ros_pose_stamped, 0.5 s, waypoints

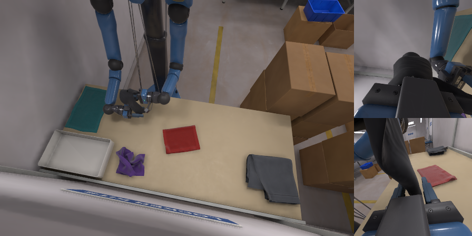R 492 43 158, -14 98 -11, 99 14 0, 46. L 465 -26 312, 8 -100 0, 4 0 -100, 9. Base. Camera 955 367 1186, -41 -7 -91, -18 98 0
right_pose: {position: {x: 0.4918, y: 0.0427, z: 0.1576}, orientation: {x: -0.487, y: -0.562, z: -0.437, w: 0.506}}
right_gripper: {position: 0.0460}
left_pose: {position: {x: 0.4651, y: -0.0263, z: 0.3116}, orientation: {x: -0.014, y: 0.706, z: -0.707, w: 0.041}}
left_gripper: {position: 0.0085}
base: {forward: 0.0000, left: 0.0000, turn_left: 0.000}

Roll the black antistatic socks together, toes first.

right_pose: {position: {x: 0.4921, y: 0.0427, z: 0.1578}, orientation: {x: -0.487, y: -0.562, z: -0.437, w: 0.506}}
right_gripper: {position: 0.0380}
left_pose: {position: {x: 0.4651, y: -0.0263, z: 0.3117}, orientation: {x: -0.013, y: 0.706, z: -0.707, w: 0.042}}
left_gripper: {position: 0.0058}
base: {forward: 0.0001, left: 0.0001, turn_left: 0.000}
